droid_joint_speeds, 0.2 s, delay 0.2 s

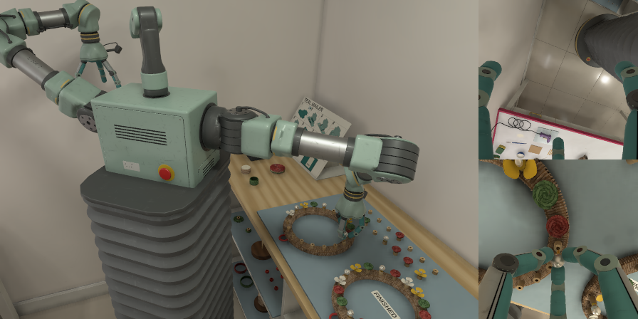R joints 86 95 -124 113 -124 65 -33, 249 -521 897, -1 1 -100, -79 -61 0, 14, tips 0 -15 146, 12 7 146, -13 7 146. L joints 16 123 9 122 -87 115 -97, 264 398 1318, 0 0 -100, 0 -100 0, 142, tips 0 82 147, 71 -41 147, -71 -41 147. Torso joints 490. Base. Camera -695 -488 1657, 83 30 -48, 34 -94 -1

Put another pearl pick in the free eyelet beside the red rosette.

[-0.01, -0.02, 0.00, -0.01, 0.01, -0.02, 0.01, 1.00, 0.000, 0.000, 0.000, 0.000, 0.000, 0.000, 0.000, 0.000, 0.000, 0.00, 0.00, 0.00, 0.00, 0.00, 0.00, 0.00, 0.00, 0.000, 0.000, 0.000, 0.000, 0.000, 0.000, 0.000, 0.000, 0.000, 0.000, 0.000, 0.000, 0.00]
